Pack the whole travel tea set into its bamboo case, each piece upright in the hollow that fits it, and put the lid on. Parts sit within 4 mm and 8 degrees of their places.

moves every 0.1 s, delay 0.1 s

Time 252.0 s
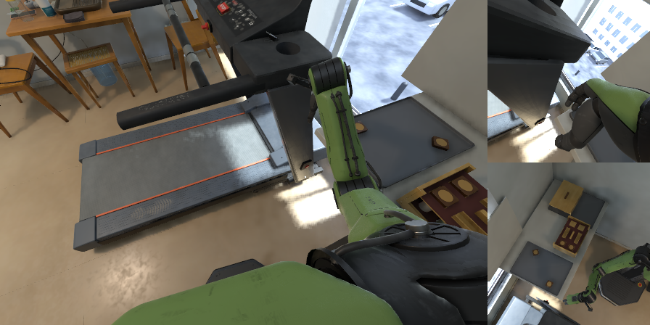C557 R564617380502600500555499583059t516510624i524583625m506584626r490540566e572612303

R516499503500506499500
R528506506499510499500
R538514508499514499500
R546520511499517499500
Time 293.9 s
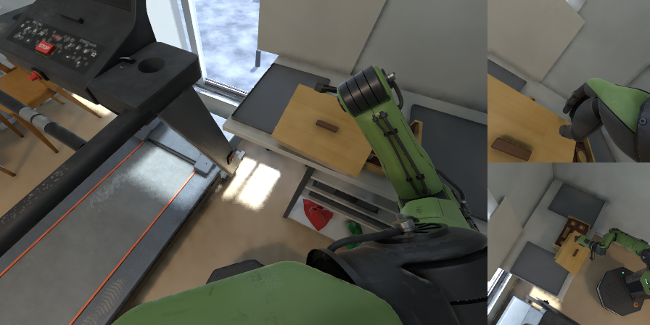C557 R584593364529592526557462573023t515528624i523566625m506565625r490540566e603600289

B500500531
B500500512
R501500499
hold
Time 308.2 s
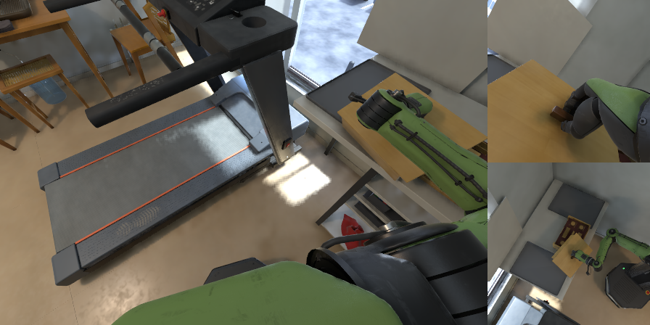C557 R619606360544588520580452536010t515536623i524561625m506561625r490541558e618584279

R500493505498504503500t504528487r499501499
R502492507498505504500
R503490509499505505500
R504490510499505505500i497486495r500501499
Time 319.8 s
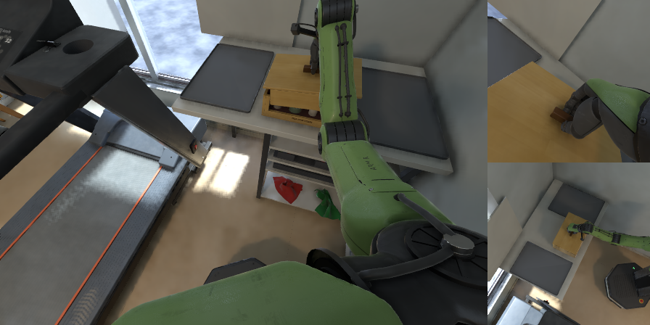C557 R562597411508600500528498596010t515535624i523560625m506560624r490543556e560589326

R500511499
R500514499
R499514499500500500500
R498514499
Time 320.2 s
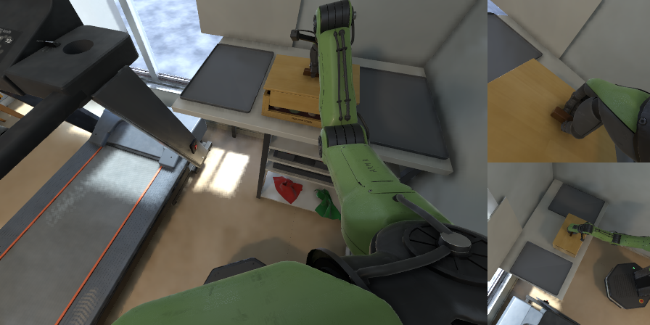C557 R563601411509600500528497596010t514535624i523560625m506560624r490543556e560591325

R498513499500500499500
R499510499
R499506500
R499502500
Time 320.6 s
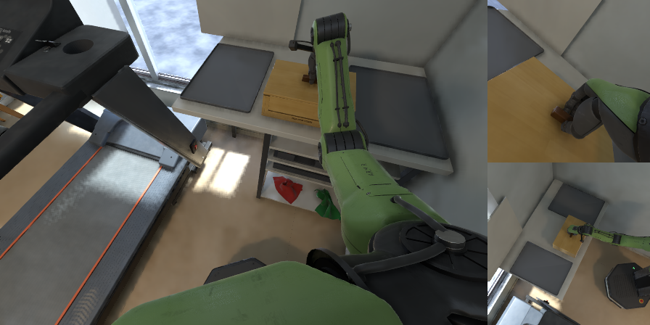C557 R563607410509600500528497596010t514535624i523560625m506560624r490543556e561594322

R499500499
hold
hold
R499498500500500500500
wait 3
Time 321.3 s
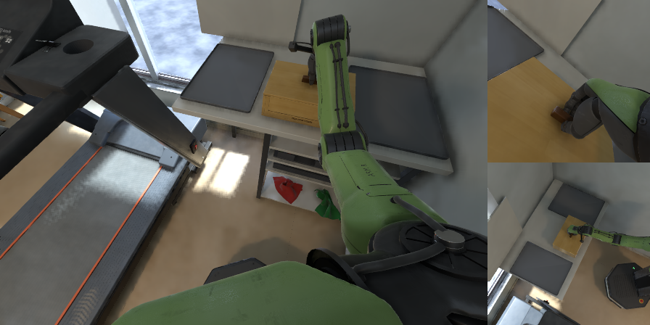C557 R563607410509600500528497596010t514535624i523560625m507560624r490543556e561594323

R499501499t503518494i499492497m499491496
R499502499499499499500t501503499i500499499m500498499
R500501499t500499500i500501500m500501500
R500499499499500500500t500498500i500502500m500502500
R500489498501501500500t500498500i500502500m500502500
R499476495t500499500i499500500m500500499
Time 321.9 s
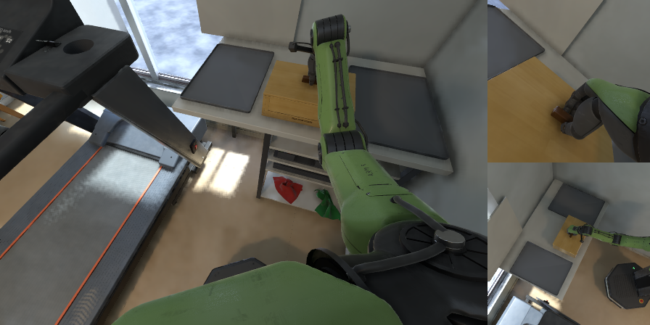C557 R563607410510600500528498596015t514533624i524562625m506562625r490543556e561594323

R498463484502500499500t500491500i500507500m500507500r500499502
R496457472503499498500t501483500i500517500m500516500r500498506
R495458461504499496500t501477500i501524500m500522501r500497507
R494463456505499496500t500475500i500524500m500525500r500499506
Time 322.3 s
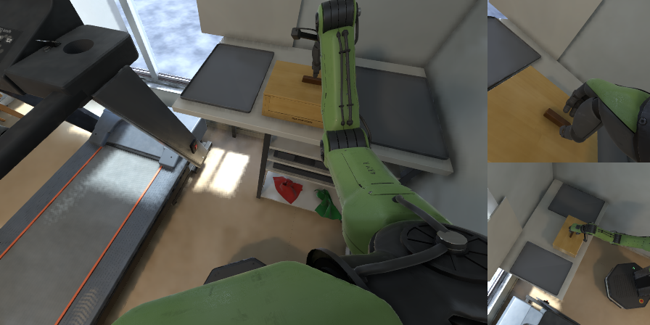C557 R562593404511599503528494596032t514524624i523571625m506571625r490542558e563593323

R494471460505499497500t500483500i500514500m500516500r500500504
R496480470503500498500r500500503
R498490484501500499500
R499497494
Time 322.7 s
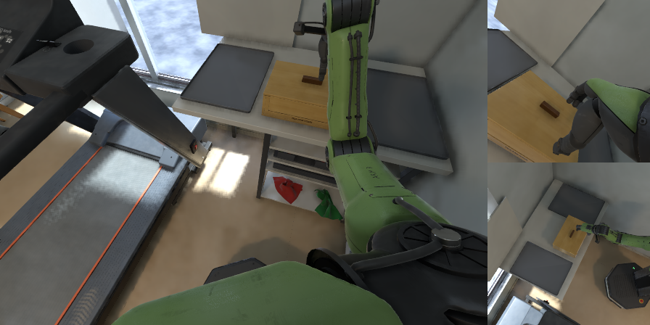C557 R561581389515598511526485595079t515500624i524594625m507594625r490540565e566595321

hold
hold
hold
hold
R500501501
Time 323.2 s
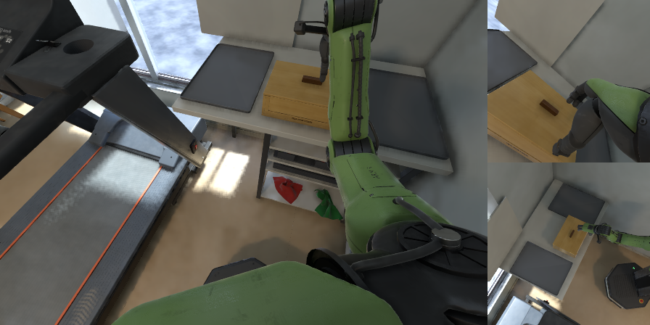C557 R561580387516598511526485595080t515499624i524594625m507595625r490540566e566595321

hold
R500500501
hold
hold
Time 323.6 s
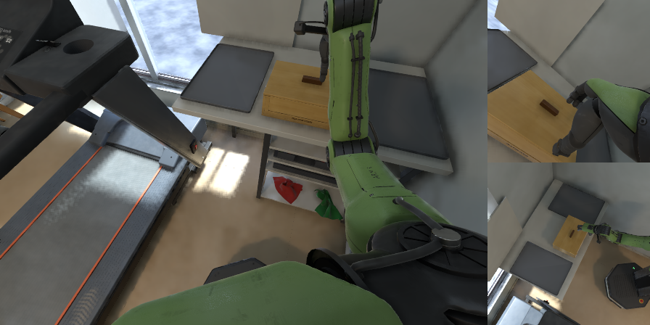C557 R561580388516598511526486596080t515499624i524594625m507595625r490540566e566595321

hold
hold
hold
hold
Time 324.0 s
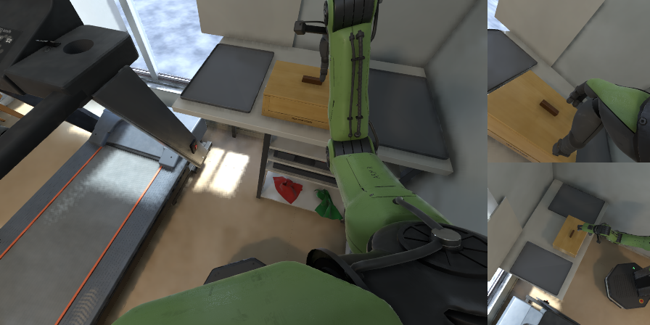C557 R561580388516598511526485596080t515499624i524594625m507595625r490540566e566595321

hold
hold
hold
hold
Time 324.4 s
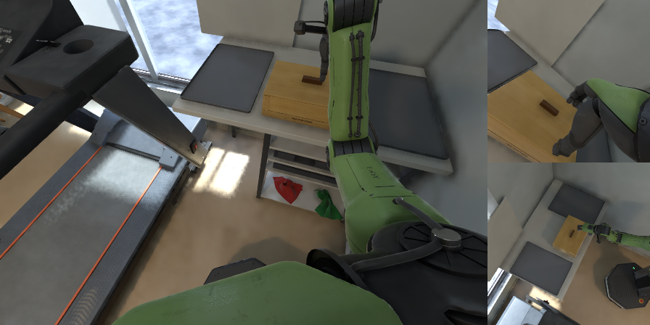C557 R561580388516598511526485596080t515499624i524594625m507595625r490540566e566595321

done
